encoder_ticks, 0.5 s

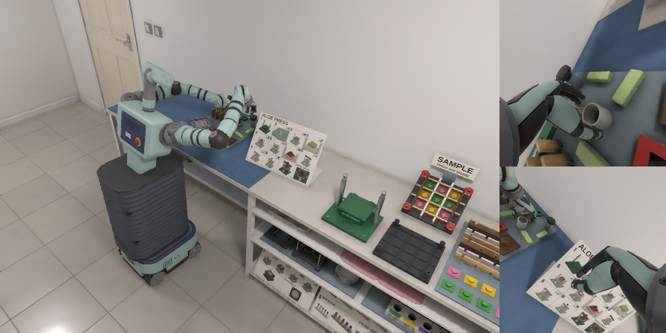R joints 114 115 -71 111 131 -92 49, 454 -405 312, 0 0 -100, 100 9 0, 1, tips 13 29 105, 14 49 105, 5 36 62. L joints 107 21 -87 64 88 -61 66, 642 -96 62, 0 1 -100, -90 44 0, 60, tips 13 -3 105, 18 -76 106, 4 -75 105. Torso joints 154. Base. Camera -781 -1512 1240, 59 53 -61, 68 -73 3
3350,3360,1243,3316,3544,1000,2600,1,13,29,105,14,49,105,5,36,62,3269,2291,1052,2778,3048,1356,2799,60,13,-3,105,18,-76,106,4,-75,105,154,0,0,2048

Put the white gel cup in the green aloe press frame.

3350,3360,1243,3316,3543,1001,2600,1,13,30,104,13,48,105,5,36,62,3258,2282,1030,2773,3028,1386,2806,60,13,-4,105,18,-76,106,3,-75,105,155,0,0,2048
